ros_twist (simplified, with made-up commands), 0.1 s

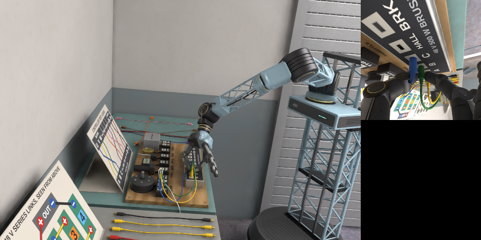R 866 113 906, 47 45 -76, -65 76 6, 10, tips 0 -17 175, 30 110 169, 0 16 177, -30 110 168. Base. Camera 1528 1372 1612, -40 -86 -32, -92 39 8

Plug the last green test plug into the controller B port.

twist: {linear: {x: -0.010, y: 0.005, z: 0.010}, angular: {x: 0.00, y: 0.00, z: 0.00}}
gripper: {position: 0.026}
thumb: {thumb_x: 0.000, thumb_y: -0.017, thumb_z: -0.001}
index: {index_x: 0.000, index_y: 0.023, index_z: -0.014}
middle: {middle_x: 0.000, middle_y: 0.019, middle_z: -0.003}
ring: {ring_x: 0.000, ring_y: 0.065, ring_z: -0.053}
cmd_vel: {linear: {x: 0.000, y: 0.000}, angular: {z: 0.00}}
